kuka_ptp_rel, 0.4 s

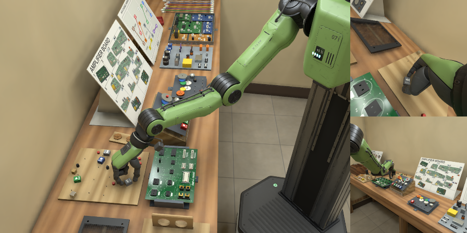R joints 44 3 49 -56 14, 720 -191 24, 2 11 -99, 97 -24 -1, 17, tips 15 25 125, 15 69 126, 6 44 73, -10 40 66. Torso joints 714. Base. Camera 960 506 894, -40 -65 -64, -84 54 -2

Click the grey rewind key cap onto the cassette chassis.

PTP_REL {A1 0.31, A2 -0.06, A3 2.03, A4 -2.44, A5 -4.89}
GRIP(14.6)
SET_thumb({thumb_x -0.1, thumb_y 1.1, thumb_z 0.0})
SET_index({index_x 0.1, index_y -1.8, index_z 0.1})
